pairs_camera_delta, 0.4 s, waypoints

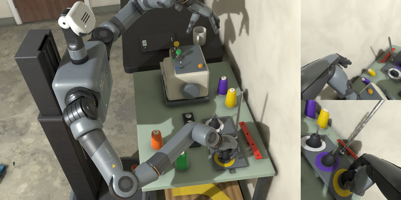R 315 225 1370, 10 71 70, 94 -30 18, 26, tips 17 26 123, 26 69 125, 6 69 124, -14 62 121. L 223 -300 1389, 8 71 70, -100 3 9, 96, tips 17 13 122, 29 -106 123, 6 -107 125, -18 -107 121. Camera 1184, -8 -71 -70

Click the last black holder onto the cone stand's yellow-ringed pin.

R: position x=+1 y=+22 z=+22 rotation rx=-0.1 ry=-0.5 rz=+0.5 grip=-15 thumb thumb_x=+6 thumb_y=+43 thumb_z=-21 index index_x=-2 index_y=-28 index_z=-11 middle middle_x=+0 middle_y=-15 middle_z=-5 ring ring_x=+0 ring_y=+0 ring_z=+0 | L: position x=+2 y=+1 z=+0 rotation rx=+0.0 ry=-0.1 rz=+0.0
